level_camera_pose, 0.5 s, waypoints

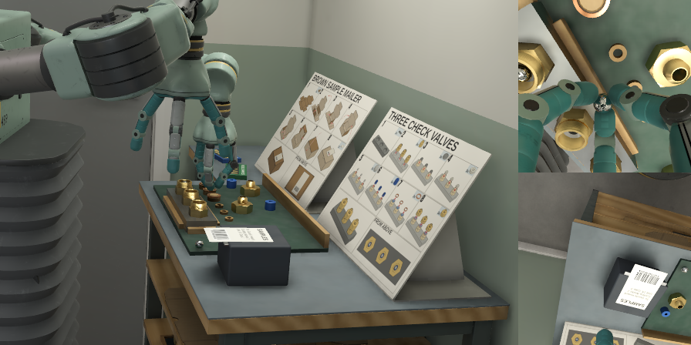R -103 316 1317, 0 100 0, 0 0 100, 142, tips 0 -82 147, 71 41 147, -71 41 147. L -66 500 1825, 1 100 0, 94 0 33, 12, tips 0 13 147, 13 -7 147, -12 -7 147. Base. Camera 572, 2 25 97, 100 -7 0
R474579579500600500500500600142t500500500i500500500m500500500 L484625706501600500594500533012t500500500i500500500m500500500 B500500500

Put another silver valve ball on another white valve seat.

L473624695500600500594500533000t500494497i492503496m508504495
